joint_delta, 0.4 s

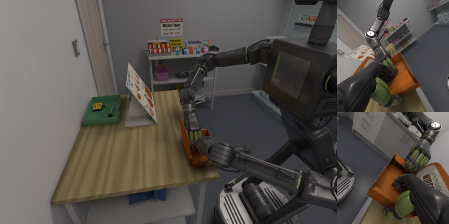R joints 69 39 -94 93 103 -45 -50, 435 -74 835, 0 3 -100, -1 100 3, 59, tips 15 11 124, 20 89 125, 4 81 124, -12 79 121, -28 81 109. L joints 47 43 -63 95 106 -53 -62, 432 73 872, 0 -30 -95, -1 95 -30, 47, tips 15 -11 125, 21 -73 125, 4 -74 125, -13 -73 121, -28 -69 109. Torso joints 448. Base. Camera 665 615 1433, -12 -84 -52, -99 16 -2

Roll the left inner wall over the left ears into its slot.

R495492486489486498505485t500503500i500496500m500499501r500500500l500500500 L580476407513369475645478t501484498i500512498m501510498r500504499l500500500 T499 B500500500
